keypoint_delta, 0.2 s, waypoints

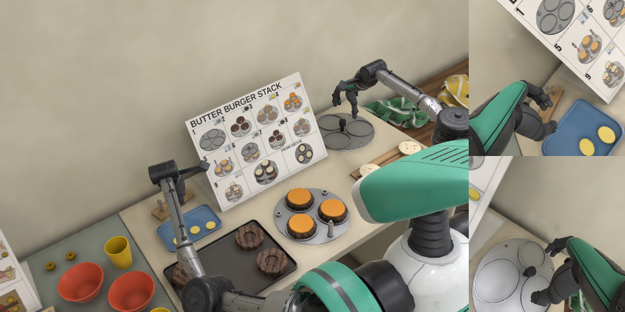R 283 940 1322, 1 100 0, -45 0 89, 80, tips 15 -1 124, 23 94 125, 7 94 125, -10 40 66, -21 39 60. L -263 945 961, 1 100 1, 20 0 -98, 26, tips 15 -26 124, 24 -67 126, 7 -68 125, -10 -40 66, -21 -39 60. Base. Camera 1038, -7 64 76, 99 11 0

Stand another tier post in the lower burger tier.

R500500500502500496498500504t500500500i500500500m500500500r500500500l500500500 L451500516497499503498499494t500500500i500500500m500500500r500500500l500500500 B500500500
